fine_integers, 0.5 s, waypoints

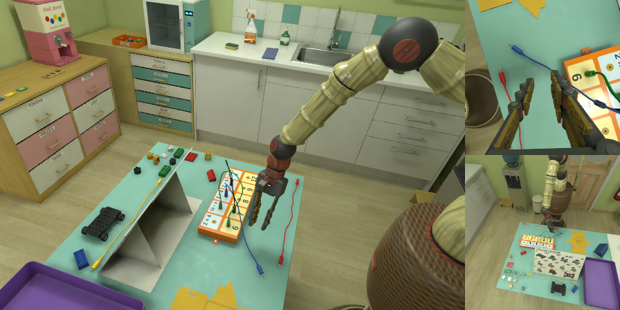R 591 29 115, 7 34 -94, 98 -19 0, 30. Base. Camera 486 689 887, 25 -76 -60, -93 -36 6
59056,2892,11531,-22318,-18347,-4019,3016,0,0,0

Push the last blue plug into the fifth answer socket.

53848,14200,9288,-19216,-24824,59,3017,1,1,0
